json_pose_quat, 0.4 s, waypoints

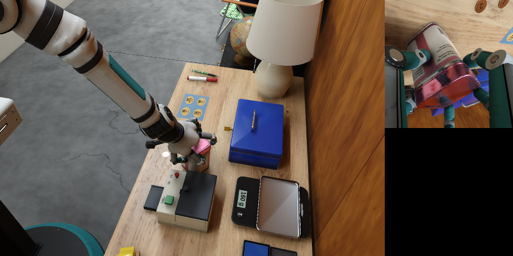R 613 354 100, 30 48 -83, 52 64 56, 90, tips 0 -55 146, 43 -14 145, 28 41 145, -31 44 146, -42 -14 145. Camera 740 -277 832, -15 69 -71, 98 22 0
{"arm": {"position": [0.613, 0.354, 0.100], "rotation": [0.067, 0.311, 0.903, 0.288], "gripper": 0.090, "thumb": [0.000, -0.055, 0.146], "index": [0.043, -0.014, 0.145], "middle": [0.028, 0.041, 0.145], "ring": [-0.031, 0.044, 0.146], "little": [-0.042, -0.014, 0.145]}}

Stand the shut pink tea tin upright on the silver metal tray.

{"arm": {"position": [0.619, 0.352, 0.120], "rotation": [0.068, 0.319, 0.901, 0.287], "gripper": 0.068, "thumb": [0.000, -0.040, 0.144], "index": [0.033, -0.011, 0.143], "middle": [0.023, 0.029, 0.143], "ring": [-0.022, 0.028, 0.143], "little": [-0.033, -0.011, 0.143]}}
